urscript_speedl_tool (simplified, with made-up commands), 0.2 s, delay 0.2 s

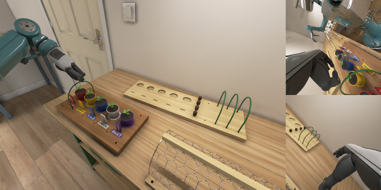R 446 180 103, 0 100 0, 46 0 89, 96, tips 15 -12 123, 21 106 124, 4 106 125. L -258 257 434, 30 93 20, -81 14 56, 6, tips 18 -32 106, 18 -63 108, 6 -43 74. Base. Head 27 37. Camera 419, 0 61 79, 100 0 0

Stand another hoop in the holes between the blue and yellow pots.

right: speedl(in_tool([0.000, 0.000, 0.000, 0.00, 0.00, 0.00]), a=5)
right: rq_move(0)
right: set_thumb([0.000, 0.000, 0.000])
right: set_index([0.000, 0.000, 0.000])
right: set_middle([0.000, 0.000, 0.000])
left: speedl(in_tool([-0.086, -0.205, 0.067, 0.00, 0.00, 0.00]), a=5)
left: rq_move(238)
left: set_thumb([0.000, 0.000, 0.000])
left: set_index([0.000, 0.000, 0.000])
left: set_middle([0.000, 0.000, 0.000])
set_base([0.000, 0.000, 0.00])
set_head([0.00, 0.00])
